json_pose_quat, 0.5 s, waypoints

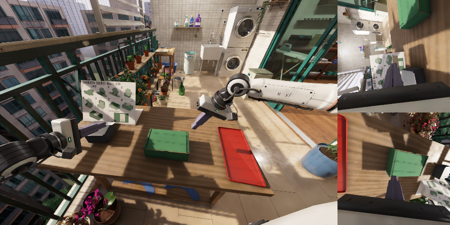R 482 -265 976, 30 30 -91, 33 86 39, 0. L 599 149 1001, 74 -52 -42, -41 15 -90, 0. Base. Head -18 38. Camera 152 -27 1363, 75 -24 -62, -31 -95 0
{"right": {"position": [0.482, -0.265, 0.976], "rotation": [0.117, 0.197, 0.956, 0.182], "gripper": 0.000}, "left": {"position": [0.599, 0.149, 1.001], "rotation": [0.222, -0.431, 0.725, -0.490], "gripper": 0.000}, "base": [0.000, 0.000, 0.000], "head": [-0.314, 0.665]}

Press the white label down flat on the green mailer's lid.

{"right": {"position": [0.506, -0.247, 0.951], "rotation": [0.132, 0.226, 0.940, 0.217]}, "left": {"position": [0.555, 0.034, 1.005], "rotation": [0.179, -0.436, 0.754, -0.459]}, "head": [-0.312, 0.664]}
